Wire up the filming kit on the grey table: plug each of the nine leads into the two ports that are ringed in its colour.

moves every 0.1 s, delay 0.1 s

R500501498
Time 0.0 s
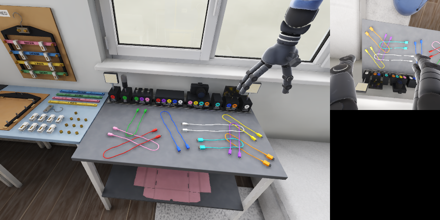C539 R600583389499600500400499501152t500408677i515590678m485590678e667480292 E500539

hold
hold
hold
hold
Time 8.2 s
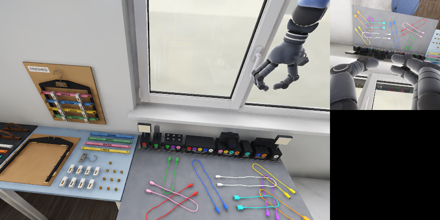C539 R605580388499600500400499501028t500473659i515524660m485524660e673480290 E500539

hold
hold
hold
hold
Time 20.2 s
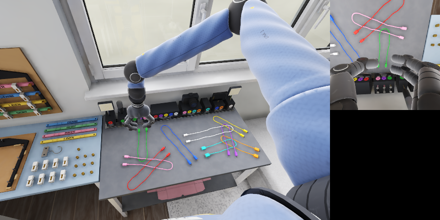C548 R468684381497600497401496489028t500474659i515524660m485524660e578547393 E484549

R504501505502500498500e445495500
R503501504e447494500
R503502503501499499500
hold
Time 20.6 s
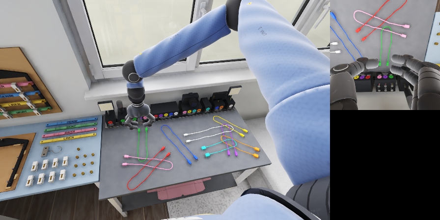C548 R469684382499600499401499489028t500474659i515524660m485524660e575545393 E484549

R503502502
hold
hold
hold
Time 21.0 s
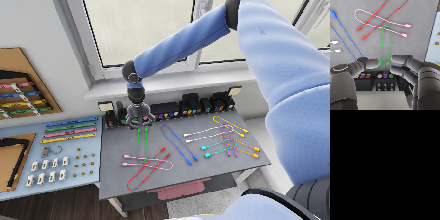C548 R469684383500600500401500488028t500474659i515524660m485524660e574544393 E484549

hold
hold
R501502501
R501503501
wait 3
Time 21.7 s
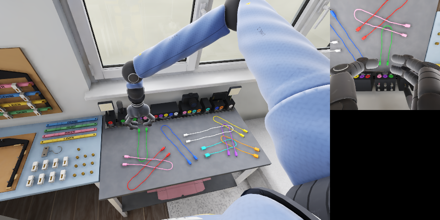C548 R469685383500600500401500488028t500474659i515524660m485524660e574544393 E484549

R501511509i500499500m500499500
R499522518t500503499i500497499m500497499
R497533526t500502500i500499500m500499500
R495538531t500503499i500497499m500497499e442523500
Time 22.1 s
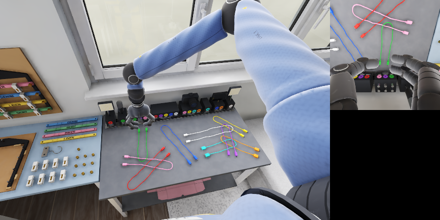C548 R468690388500600499401500488025t500475658i515523660m485523660e573547394 E484549

R495542534t500501500i500500501m500500501e439526499
R495542535501500500500i500501500m500501500e440527497
R495541532i500501500m500501500e441529496
R496537530e445527494
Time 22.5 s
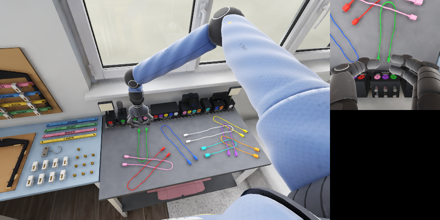C548 R466707401501600499401500488024t500476658i515522660m485522660e566557393 E484549

R497532526e445525494
R498524521e451518493
R500516510e454513495
R501505505
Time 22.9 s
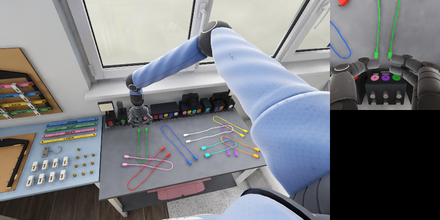C548 R464720411500600499401500488024t500476658i515523660m485523660e559568392 E484549

hold
hold
R499510497
R496519495
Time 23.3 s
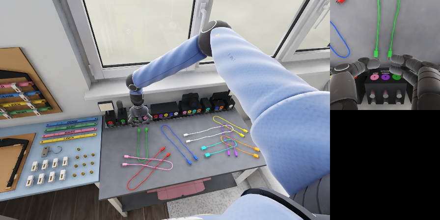C548 R464719411500600500401500488024t500476658i515523660m485523660e558567393 E484549

R494524493500499500500
R494523494
R496521493
R497516495501499500500
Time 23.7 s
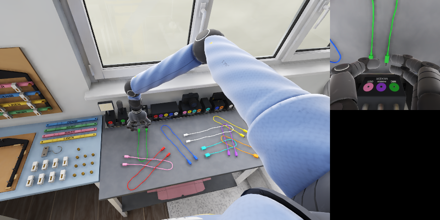C548 R461728409500600499401500487024t500476658i515523660m485523660e555574391 E484549

R499509498
hold
R502502500
hold
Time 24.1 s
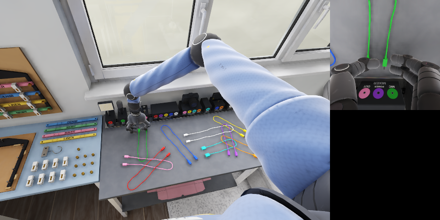C548 R460731408500600500401501486024t500476658i515523660m485523660e553577391 E484549

hold
hold
R501506501e459504493
R500511501500501500500e459508491
R500513500e458511491
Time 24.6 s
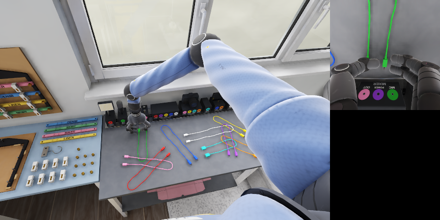C548 R460733408500600500401500487024t500476658i515523660m485523660e552577391 E484549

R500511500
R499508500
R496503500500500501500
R494502499
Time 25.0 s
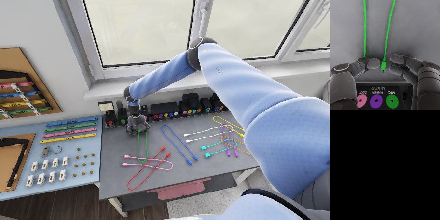C548 R459736408500600500401501487024t500476658i515523660m485523660e550580390 E484549

R494503499
R497508500
R500512501
R501511500
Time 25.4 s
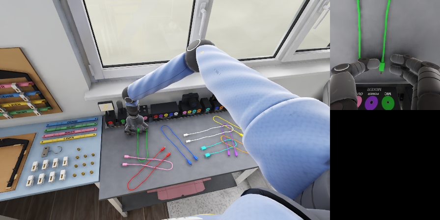C548 R456738408500600500401500488024t500476658i515523660m485523660e548581389 E484549

hold
R502505500
hold
Rt500499501i500501502m500501502
R502504500m500502502
R502502500i500502502
Rt500500501
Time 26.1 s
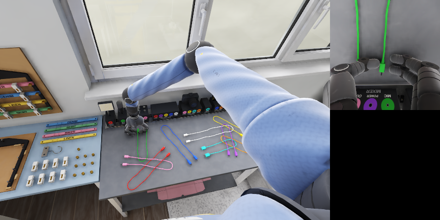C548 R456739408500600500401500487023t500476658i515521659m485521659e547583389 E484549

Rt500500501
Rt500500501i500503502
Rm500503502
Rt500504500i500497501m500497501
Rt500505500i500495500m500495500
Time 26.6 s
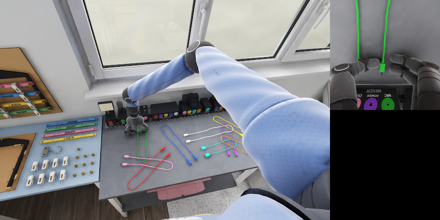C548 R456738408500600500401500488023t500476659i515522660m485522660e548583389 E484549

Rt500505500i500495500m500495500
Rt500504500i500495500m500495500
Rt500503500i500495500m500495500
Rt500503500i500495500m500495500
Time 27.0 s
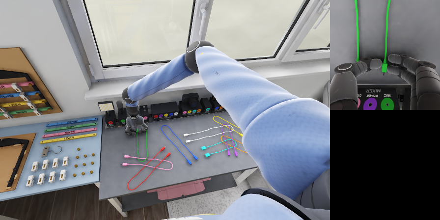C548 R456739408500600500401500488013t500481659i515517660m485517660e548583389 E484549

Rt500499500i500495500m500499500
Ri500495500m500501500
Ri500495500
Ri500495500
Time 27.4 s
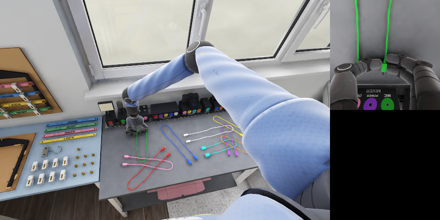C548 R456739408500600500401500488009t500482658i515511660m485515660e548583389 E484549

Ri500495500
Rt500504499i500498499m500498499
Rt500512494i500493495m500491496
Rt500518490i500488492m500486493
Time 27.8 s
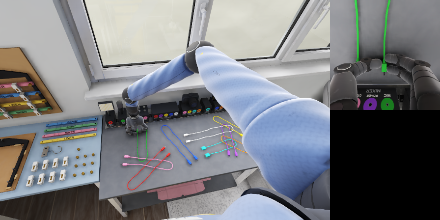C548 R456739408500600500401500488007t500482658i515508660m485515660e548583389 E484549

Rt500519489i500485491m500484492
hold
hold
R502492500
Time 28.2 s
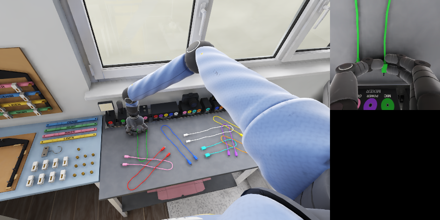C548 R456739408500600500401500488004t500485657i515508659m485514659e548583389 E484549

R502481500e466487497
R499467500499499502500t500516490i500485492m500485492e471478500
R493462498497498504500t500513493i500488494m500488494e474478500
R479467496496497506500e468486497
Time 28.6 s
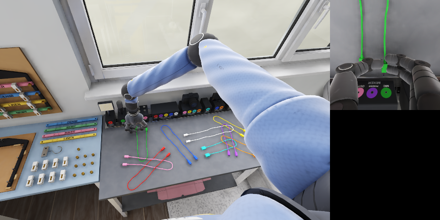C548 R455729407498600500401498487004t500485657i515508660m485514660e550577390 E484549

R465480492495496507500t500515491i500486492m500486493e454499493
R458493491495496507500e445506489
R461502494496497505500t500514492i500487493m500487494
R474508502498499503500
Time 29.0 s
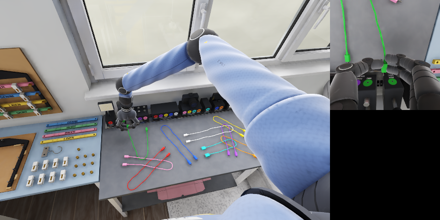C548 R440722404489599493402488482004t500485658i515508660m485514660e549573391 E484549

R486511507t500513493i500488493m500488494
R496508507t500514492i500487493m500487493
Ri500488493
hold
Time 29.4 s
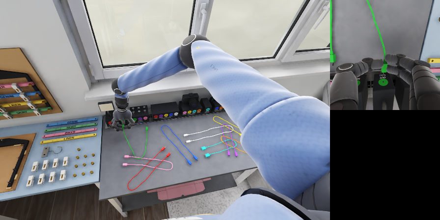C548 R434725406488599492403486482004t500485658i515508660m485514660e542577389 E484549

Rt500513493
R502502501
R501504506
R500505511500499500500
